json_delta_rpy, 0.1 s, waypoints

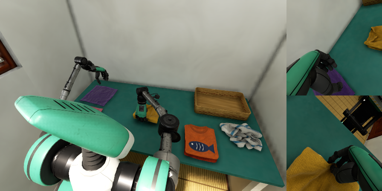R 568 -9 868, 32 4 -95, -94 -13 -32, 0, tips 19 51 119, 32 59 125, 4 54 124, -12 51 121, -28 53 109. L 648 330 1084, 1 0 -100, -91 41 0, 40, tips 14 -19 125, 21 -75 125, 4 -74 125, -13 -75 122, -28 -77 109. Base. Camera -109 -244 1651, 74 26 -62, 30 -95 -4

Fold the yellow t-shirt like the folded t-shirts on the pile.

{"right": {"position": {"x": 12.4, "y": 5.0, "z": 38.7}, "rotation": {"roll": 0.4, "pitch": -3.2, "yaw": 0.0}, "thumb": {"thumb_x": 1.8, "thumb_y": 23.9, "thumb_z": -15.4}, "index": {"index_x": -11.9, "index_y": -20.4, "index_z": -9.1}, "middle": {"middle_x": 0.3, "middle_y": -8.6, "middle_z": -4.7}, "ring": {"ring_x": 0.0, "ring_y": -0.2, "ring_z": 0.0}, "little": {"little_x": 0.1, "little_y": 0.8, "little_z": 0.0}}, "left": {"position": {"x": 0.6, "y": 0.2, "z": 0.0}, "rotation": {"roll": -0.1, "pitch": -0.1, "yaw": 0.1}, "thumb": {"thumb_x": 0.1, "thumb_y": 0.2, "thumb_z": 0.0}, "index": {"index_x": 0.0, "index_y": -0.1, "index_z": 0.0}, "middle": {"middle_x": 0.0, "middle_y": -0.1, "middle_z": 0.0}, "ring": {"ring_x": 0.0, "ring_y": -0.1, "ring_z": 0.0}, "little": {"little_x": 0.0, "little_y": -0.2, "little_z": 0.0}}, "base": {"forward": -0.3, "left": -0.5, "turn_left": 0.0}}
